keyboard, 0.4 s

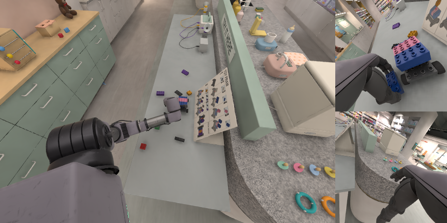R 345 579 -257, 1 96 26, 76 -18 63, 96, tips 15 -12 123, 26 105 124, 5 106 125, -16 106 122, -40 102 103. L 30 743 507, 0 100 0, 12 0 -99, 58, tips 15 -10 124, 24 -83 126, 5 -83 125, -11 -40 62, -27 -38 56. Base. Head 68 57. Camera 770, 0 84 54, 100 0 0

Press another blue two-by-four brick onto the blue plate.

L> d7 r72 w6 e8 x15 thumb 0 -1 -1 ring 0 -1 -3 little 0 0 -2
